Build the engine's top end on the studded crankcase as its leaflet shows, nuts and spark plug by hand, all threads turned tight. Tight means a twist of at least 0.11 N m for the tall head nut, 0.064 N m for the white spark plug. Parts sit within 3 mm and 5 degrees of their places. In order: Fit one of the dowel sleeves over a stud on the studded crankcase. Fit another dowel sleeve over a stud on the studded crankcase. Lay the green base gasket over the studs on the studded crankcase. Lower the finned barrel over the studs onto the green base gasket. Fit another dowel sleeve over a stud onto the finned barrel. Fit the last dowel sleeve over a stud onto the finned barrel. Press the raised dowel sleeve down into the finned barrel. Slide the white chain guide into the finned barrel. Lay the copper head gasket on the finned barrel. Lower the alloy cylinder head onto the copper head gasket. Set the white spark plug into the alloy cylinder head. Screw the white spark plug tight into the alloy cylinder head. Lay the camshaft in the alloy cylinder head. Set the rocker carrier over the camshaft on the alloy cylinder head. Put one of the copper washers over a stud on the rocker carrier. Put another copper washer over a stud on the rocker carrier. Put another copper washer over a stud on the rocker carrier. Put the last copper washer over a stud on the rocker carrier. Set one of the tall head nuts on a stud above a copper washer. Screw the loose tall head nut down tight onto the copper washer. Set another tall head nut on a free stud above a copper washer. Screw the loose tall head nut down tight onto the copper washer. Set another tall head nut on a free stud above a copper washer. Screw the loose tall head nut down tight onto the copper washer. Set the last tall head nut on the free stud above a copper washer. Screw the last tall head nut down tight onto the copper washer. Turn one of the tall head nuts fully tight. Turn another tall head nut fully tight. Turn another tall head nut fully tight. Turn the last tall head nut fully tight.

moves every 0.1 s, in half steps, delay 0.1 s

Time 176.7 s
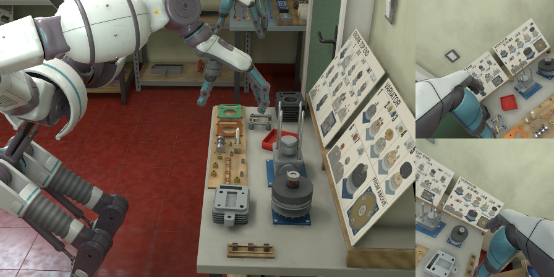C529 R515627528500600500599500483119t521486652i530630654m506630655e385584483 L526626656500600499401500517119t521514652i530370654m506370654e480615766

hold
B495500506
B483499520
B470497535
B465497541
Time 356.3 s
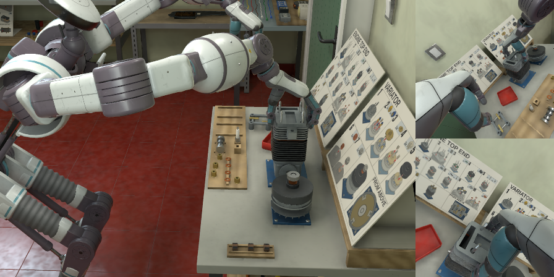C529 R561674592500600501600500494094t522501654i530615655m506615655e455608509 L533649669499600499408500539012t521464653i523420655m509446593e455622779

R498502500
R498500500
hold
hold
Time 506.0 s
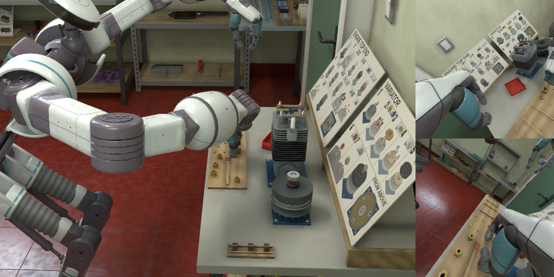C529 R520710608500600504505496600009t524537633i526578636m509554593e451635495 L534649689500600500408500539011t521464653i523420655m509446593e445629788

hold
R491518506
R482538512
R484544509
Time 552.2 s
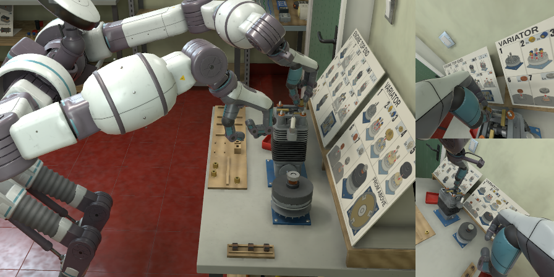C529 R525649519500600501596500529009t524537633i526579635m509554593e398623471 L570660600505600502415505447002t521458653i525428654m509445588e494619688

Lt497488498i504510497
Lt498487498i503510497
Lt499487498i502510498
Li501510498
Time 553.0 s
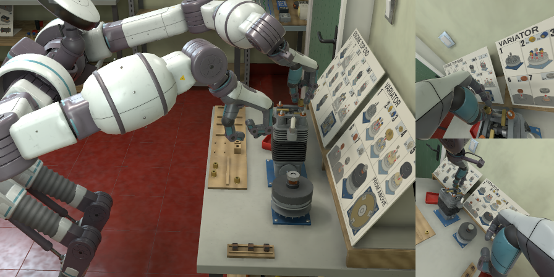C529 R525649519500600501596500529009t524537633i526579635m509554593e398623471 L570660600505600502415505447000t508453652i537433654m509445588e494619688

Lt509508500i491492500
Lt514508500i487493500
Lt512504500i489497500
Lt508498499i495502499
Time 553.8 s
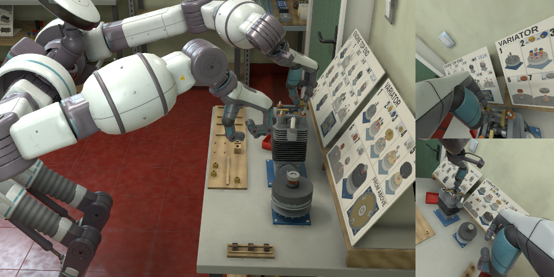C529 R525649519500600501596500529009t524537633i526579635m509554593e398623471 L570660600505600502415505447002t523459653i524428654m509445588e494619688

Lt498490498i503509498
Lt497490498i504509498
Lt497489497i504509497
Lt497488497i504510497
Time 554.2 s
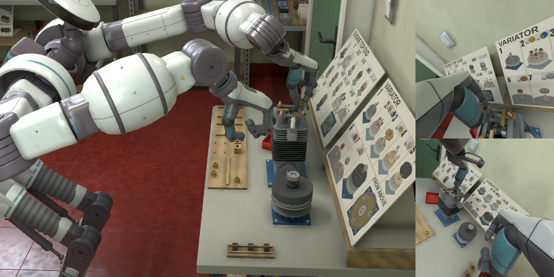C529 R525649519500600501596500529009t524537633i526579635m509554593e398623471 L570660600505600502415505447001t520458653i527429654m509445588e494619688

Lt497487498i503510497
Lt498487498i502510497
Lt500487498i501510497
Lt497496499i503502500
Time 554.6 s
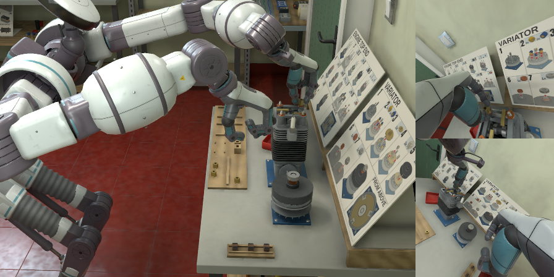C529 R525649519500600501596500529009t524537633i526579635m509554593e398623471 L570660600505600502415505447000t513455653i533432654m509445588e494619688

Lt496499499i505499500
Lt496501500i505497500
Lt500504500i501495500
Lt506507500i494493500
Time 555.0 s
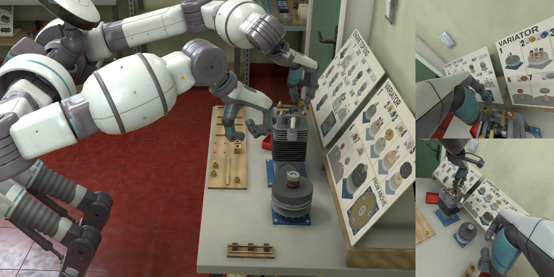C529 R525649519500600501596500529009t524537633i526579635m509554593e398623471 L570660600505600502415505447000t508454652i538432654m509445588e494619688

Lt512508500i488492500
Lt513506500i487494500
Lt510501500i492500500
Lt505494499i497506499
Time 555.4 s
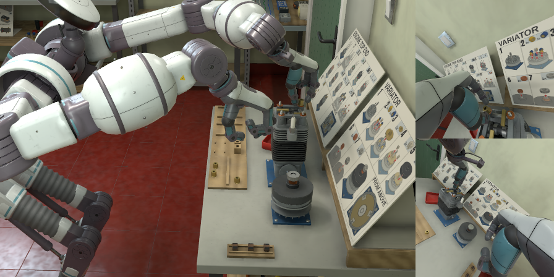C529 R525649519500600501596500529009t524537633i526579635m509554593e398623471 L570660600505600502415505447007t518462653i527423654m509445588e494619688

Lt502489498i501511498
Lt499489498i501510498
hold
Lt498491498i502509498
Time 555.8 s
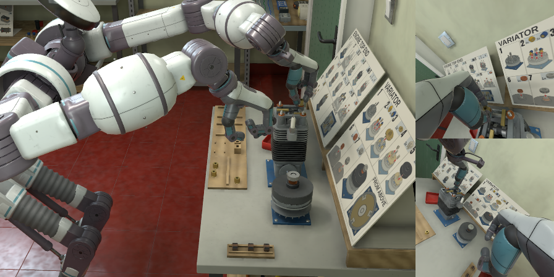C529 R525649519500600501596500529009t524537633i526579635m509554593e398623471 L570660600505600502415505447002t522459653i524428654m509445588e494619688

Lt498490498i504509498
Lt497489497i505509497
Lt497488497i505509497
Lt497487498i503510497
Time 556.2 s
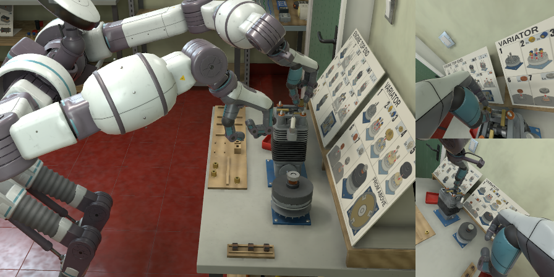C529 R525649519500600501596500529009t524537633i526579635m509554593e398623471 L570660600505600502415505447000t518458653i529429654m509445588e494619688

Lt498487498i502510498
Lt500487498i502510498
Lt497495499i503503500
Lt496498500i504500500
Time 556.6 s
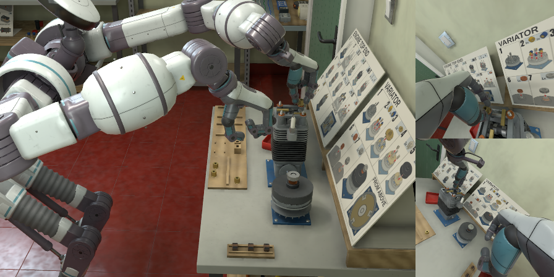C529 R525649519500600501596500529009t524537633i526579635m509554593e398623471 L570660600505600502415505447000t512455653i533432654m509445588e494619688

Lt495500500i505498500
Lt498502500i503496500
Lt504506500i497493500
Lt510508500i490492500
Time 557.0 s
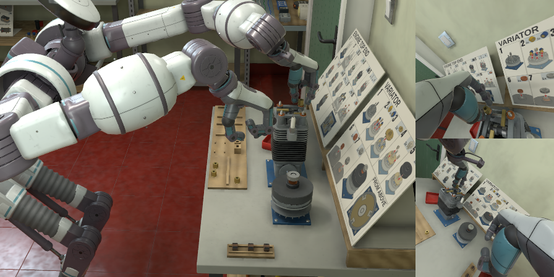C529 R525649519499600501596500529009t524537633i526579635m509554593e398623471 L570660600505600502415505447000t507454653i539431654m509445588e494619688

Lt514507500i487493500
Lt511503499i490498499
Lt507497499i495504499
Lt503491498i499509498
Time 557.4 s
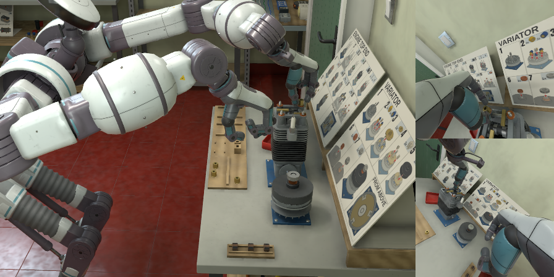C529 R525649519500600501596500529009t524537633i526579635m509554593e398623471 L570660600505600502415505447007t522462652i525424654m509445588e494619688

Lt501489498i501511498
Lt499490498
Lt498490498i502509498
Lt498490498i503509498
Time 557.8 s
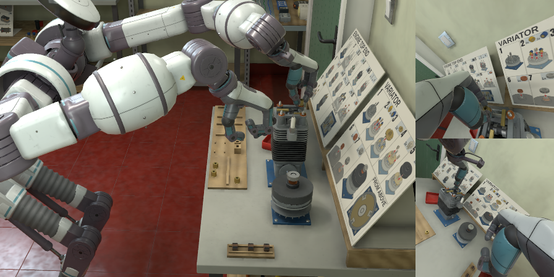C529 R525649519500600501596500529009t524537633i526579635m509554593e398623471 L570660600505600502415505447002t523459652i524428654m509445588e494619688

Lt497489498i504509498
Lt497489497i505509497
Lt497488497i504510497
Lt497487498i503510497
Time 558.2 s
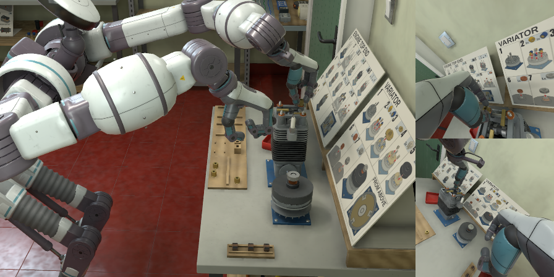C529 R525649519500600501596500529009t524537633i526579635m509554593e398623471 L570660600505600502415505447000t517457653i530430654m509445588e494619688

Lt499487498i502510497
Lt501487498
Lt497497499i503501500
Lt495500499i505498500
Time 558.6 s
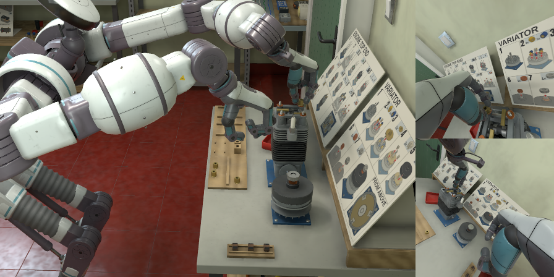C529 R525649519500600501596500529009t524537633i526579635m509554593e398623471 L570660600505600502415505447000t511454653i534433654m509445588e494619688

Lt496501500
Lt501504500i500494500
Lt508507500i493492500
Lt513508500i487492501
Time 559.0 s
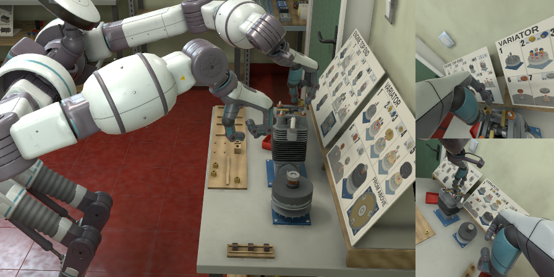C529 R525649519499600501596500529009t524537633i526579635m509554593e398623471 L570660600505600502415505447000t507455652i538430654m509445588e494619688

Lt513506500i488495500
Lt509500500i493501500
Lt504493499i498507499
Lt502489498i501511498
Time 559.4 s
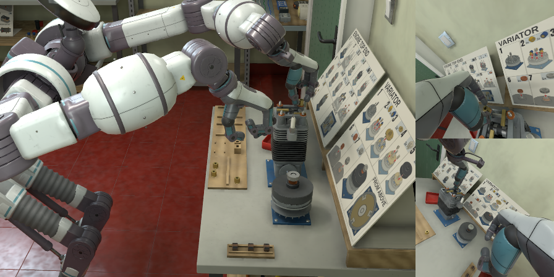C529 R525649519500600501596500529009t524537633i526579635m509554593e398623471 L570660600505600502415505447008t522462653i524423654m509445588e494619688

Lt499489498i501510498
hold
Lt498490498i503509498
Lt497490497i504509497
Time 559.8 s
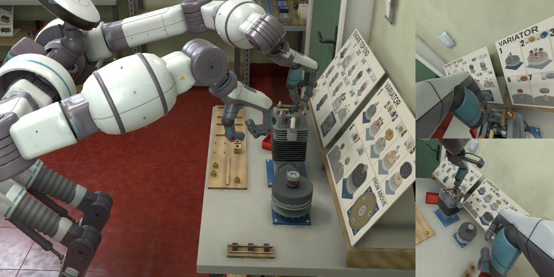C529 R525649519500600501596500529009t524537633i526579635m509554593e398623471 L570660600505600502415505447002t522459653i524428654m509445588e494619688

Lt497489497i505509497
Lt497488497i504510497
Lt497487498i503510498
Lt498487498i502510498
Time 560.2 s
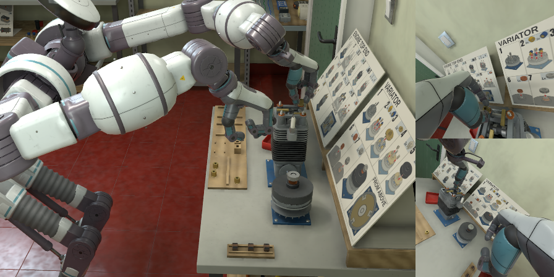C529 R525649519500600501596500529009t524537633i526579635m509554593e398623471 L570660600505600502415505447000t517458653i530430654m509445588e494619688

Lt500487498i502510497
Lt497496500i503502500
Lt496498500i504499500
Lt495500500i504498500
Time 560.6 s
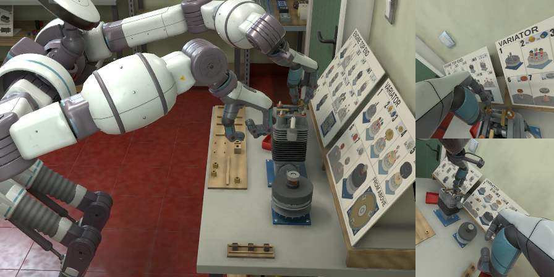C529 R525649519500600501596500529009t524537633i526579635m509554593e398623471 L570660600505600502415505447000t511454653i535433654m509445588e494619688

L500502500t499503499i502496499
Lt505506500i496493500
Lt512508499i490492500
Lt514507500i487494501
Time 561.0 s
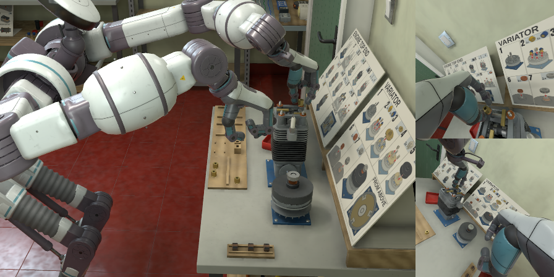C529 R525649519499600501596500529009t524537633i526579635m509554593e398623471 L570660600505600502415505447000t509456653i537429654m509445588e494619688

Lt511502500i491498500
Lt505496499i496505499
Lt502490498i500510498
Lt501489498i501511498
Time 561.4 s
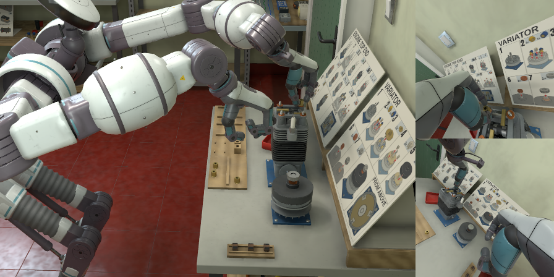C529 R525649519500600501596500529009t524537633i526579635m509554593e398623471 L570660600505600502415505447004t523460652i524426654m509445588e494619688

Lt499490498
Lt498491498i502509498
Lt497490497i503509497
Lt496489498i504509497
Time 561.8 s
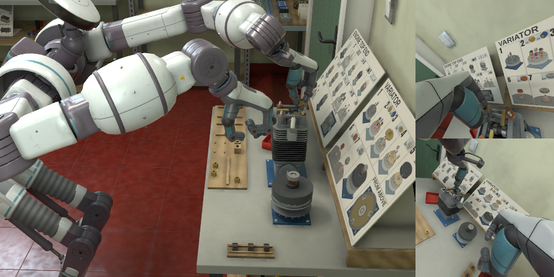C529 R525649519500600501596500529009t524537633i526579635m509554593e398623471 L570660600505600502415505447002t522458653i525428655m509445588e494619688

Li505510497
Lt497488498i505510497
Lt498487498i504511498
Lt499487498i502511497
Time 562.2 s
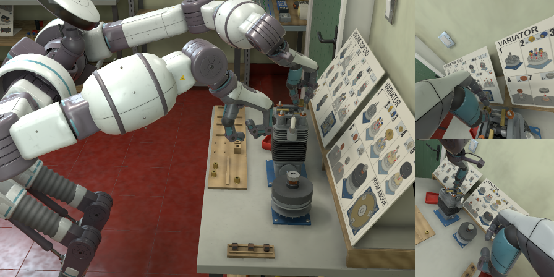C529 R525649519500600501596500529009t524537633i526579635m509554593e398623471 L570660600505600502415505447000t515456653i532430654m509445588e494619688

hold
Lt496498499i502500499
Lt495500499i504498500
Lt496502499i503496500
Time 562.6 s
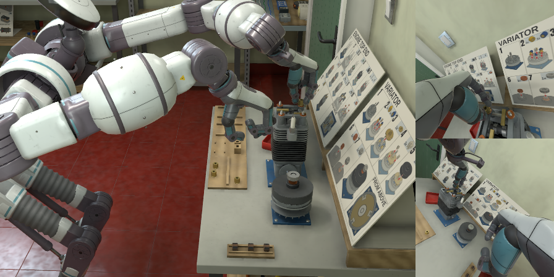C529 R525649519500600501596500529009t524537633i526579635m509554593e398623471 L570660600505600502415505447000t509453653i536433654m509445588e494619688

Lt502505500i499494500
Lt509508500i492492500
Lt514508500i487493500
Lt512504500i489497500
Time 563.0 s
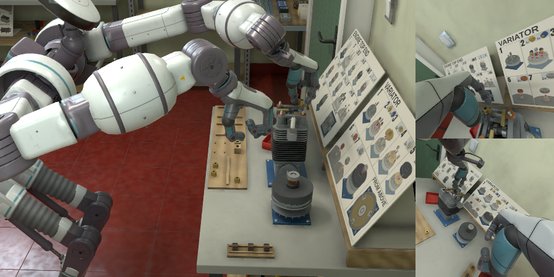C529 R525649519500600501596500529009t524537633i526579635m509554593e398623471 L570660600505600502415505447001t511458652i535427654m509445588e494619688

Lt508498500i494502500
Lt503492499i499508499
Lt502489498i501511498
Lt499490498i501509498
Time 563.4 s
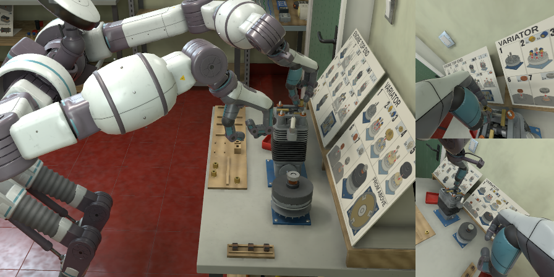C529 R525649519500600501596500529009t524537633i526579635m509554593e398623471 L570660600505600502415505447004t523460652i524426654m509445588e494619688

Li502509498
Lt498491498i503509498
Lt497490497i504509497
Lt496489498i504509497
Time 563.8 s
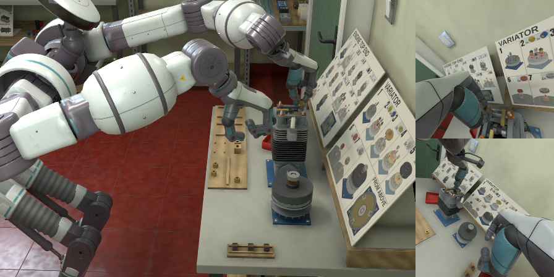C529 R525649519500600501596500529009t524537633i526579635m509554593e398623471 L570660600505600502415505447002t521458653i525428654m509445588e494619688

Lt496488498i504510497
Lt497487498i503510497
Lt499487498i503511498
hold
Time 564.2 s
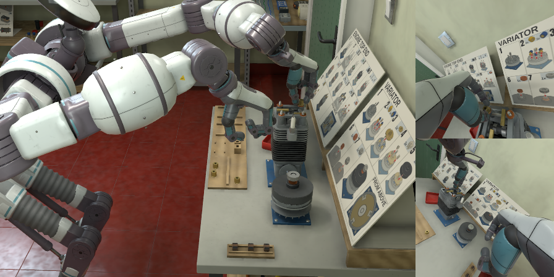C529 R525649519500600501596500529009t524537633i526579635m509554593e398623471 L570660600505600502415505447000t514456653i531430654m509445588e494619688

Lt497497500i503502500
Lt495499499i504499499
L502502500t495500499i504498499
Lt500503500i501495500
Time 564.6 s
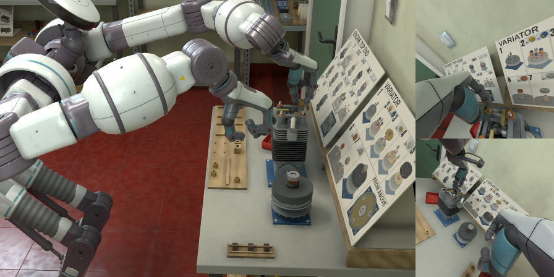C529 R525649519500600501596500529009t524537633i526579635m509554593e398623471 L570660600505600502415505447000t509454653i536433654m509445588e494619688

Lt506507500i494492500
Lt513508500i489492500
Lt514507500i488494500
Lt510501499i492500500
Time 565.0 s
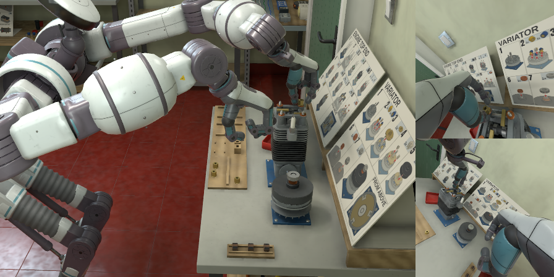C529 R525649519500600501596500529009t524537633i526579635m509554593e398623471 L570660600505600502415505447004t513459653i532425654m509445588e494619688

Lt505494499i497506499
Lt501489498i500511498
Lt499489498i501511498
hold
